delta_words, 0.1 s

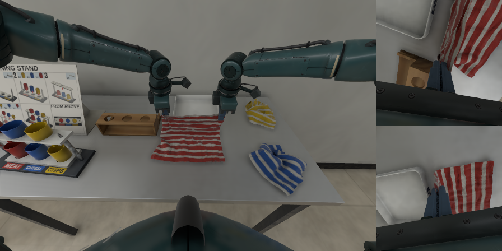R 128 353 431, 0 99 16, 0 16 -99, 2. L -88 350 433, -1 99 16, 9 17 -98, 2. Base. Head 0 43. Camera 478, 0 68 73, 100 0 0

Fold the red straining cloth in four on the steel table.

R down 11 near 19 tipaway 5 close 1 L left 1 down 10 near 19 tipaway 5 cw 3 close 2
